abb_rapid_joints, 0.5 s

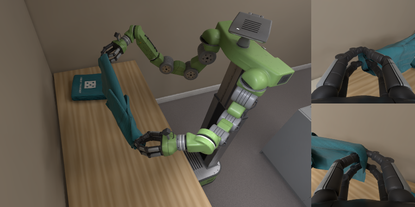R joints 27 25 60 57 81 -100 91, 708 -297 1370, 85 42 -31, 44 -90 0, 2, tips 17 -7 147, 18 11 148, -18 8 148, -18 -8 148. L joints 28 30 60 51 83 -101 91, 712 313 1390, 85 -43 -30, -45 -89 1, 0, tips 18 3 146, 18 -6 148, -18 -5 147, -18 11 148. Torso joints 775. Base. Camera 867 707 2100, -31 -60 -74, -92 37 8
T_ROB_R: MoveAbsJ [26.7,25.1,60.1,56.8,80.8,-100.2,91.1], vmax, fine, tool0;
T_ROB_R: g_MoveTo 1.5;
T_ROB_R: Set_thumb [17.1,-7.0,147.4];
T_ROB_R: Set_index [18.4,10.6,147.9];
T_ROB_R: Set_middle [-18.4,7.7,147.9];
T_ROB_R: Set_ring [-18.4,-7.9,148.0];
T_ROB_L: MoveAbsJ [28.2,29.9,60.3,51.1,83.0,-101.1,90.6], vmax, fine, tool0;
T_ROB_L: g_MoveTo 0.0;
T_ROB_L: Set_thumb [18.4,3.4,146.4];
T_ROB_L: Set_index [18.4,-5.6,148.3];
T_ROB_L: Set_middle [-18.4,-5.2,146.5];
T_ROB_L: Set_ring [-18.4,11.5,148.1];
Set_torso [775.1];
Set_base [0.0,0.0,0.0];

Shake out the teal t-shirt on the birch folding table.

T_ROB_R: MoveAbsJ [26.5,26.2,60.7,56.1,79.4,-100.0,92.6], vmax, fine, tool0;
T_ROB_R: g_MoveTo 0.0;
T_ROB_R: Set_thumb [18.5,21.2,130.4];
T_ROB_R: Set_index [18.4,-29.3,122.0];
T_ROB_R: Set_middle [-18.4,-31.6,120.7];
T_ROB_R: Set_ring [-18.4,31.1,121.0];
T_ROB_L: MoveAbsJ [28.5,29.2,60.2,51.4,81.6,-100.8,90.3], vmax, fine, tool0;
T_ROB_L: Set_thumb [18.4,-21.6,130.4];
T_ROB_L: Set_index [18.4,34.1,119.6];
T_ROB_L: Set_middle [-18.4,30.9,121.2];
T_ROB_L: Set_ring [-18.4,-28.9,121.7];
Set_base [0.0,0.1,0.0];
